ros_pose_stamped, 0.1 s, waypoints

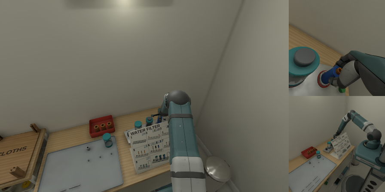R 679 -210 110, 1 1 -100, 93 -36 1, 30, tips 16 24 124, 21 69 125, 4 69 125. Base. Camera 21 146 940, 74 -25 -62, -32 -95 0
pose: {position: {x: 0.6792, y: -0.2103, z: 0.1096}, orientation: {x: 0.824, y: 0.567, z: 0.007, w: 0.001}}
gripper: {position: 0.0298}
thumb: {thumb_x: 0.0155, thumb_y: 0.0243, thumb_z: 0.1241}
index: {index_x: 0.0213, index_y: 0.0690, index_z: 0.1255}
middle: {middle_x: 0.0043, middle_y: 0.0693, middle_z: 0.1254}
base: {forward: 0.0000, left: 0.0000, turn_left: 0.000}

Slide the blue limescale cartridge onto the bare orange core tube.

pose: {position: {x: 0.6796, y: -0.2104, z: 0.1102}, orientation: {x: 0.823, y: 0.567, z: 0.007, w: 0.000}}
gripper: {position: 0.0351}
thumb: {thumb_x: 0.0154, thumb_y: 0.0206, thumb_z: 0.1242}
index: {index_x: 0.0215, index_y: 0.0722, index_z: 0.1253}
middle: {middle_x: 0.0042, middle_y: 0.0723, middle_z: 0.1254}
base: {forward: 0.0000, left: 0.0000, turn_left: -0.001}
